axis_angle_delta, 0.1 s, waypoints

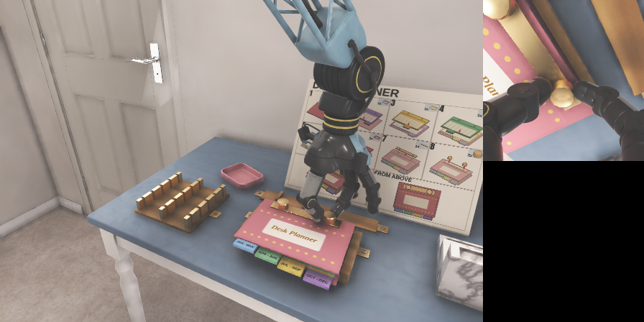R 792 -332 75, 0 0 -100, 91 -41 0, 20, tips 0 -24 176, 30 98 175, 0 19 178, -30 94 176. Base. Camera 293 -522 450, 68 57 -46, 63 -77 -2

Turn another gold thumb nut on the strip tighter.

position: -0.2 -0.3 0.0; rotation: 0.01 0.02 1.00 1.4; gripper: 1.8; thumb: 0.0 0.1 -0.1; index: 0.0 0.0 0.0; middle: 0.0 -0.1 -0.1; ring: 0.0 0.0 0.0
base: 0.0 0.0 0.0
